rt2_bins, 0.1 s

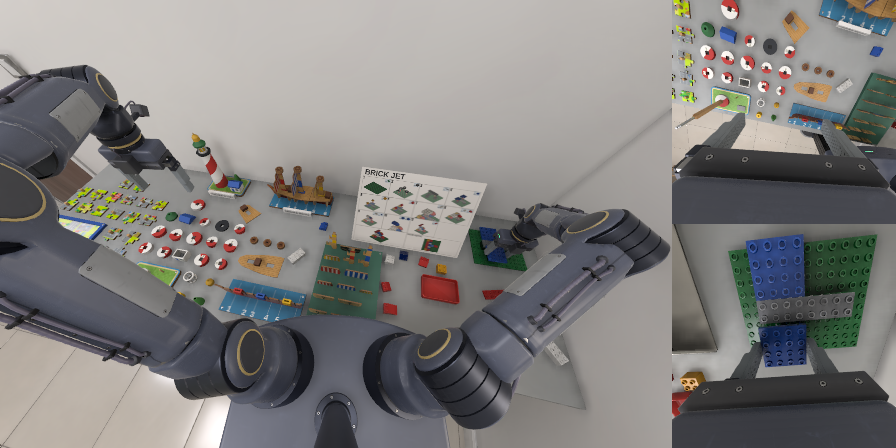R 462 -578 53, 0 1 -100, -12 -99 -1, 63. L 416 454 398, 0 0 -100, 0 -100 0, 110. Base. Camera 44 3 806, 56 3 -83, 6 -100 0

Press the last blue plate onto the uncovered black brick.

0 128 128 128 128 128 128 132 128 128 128 128 128 128 0 128 128 128
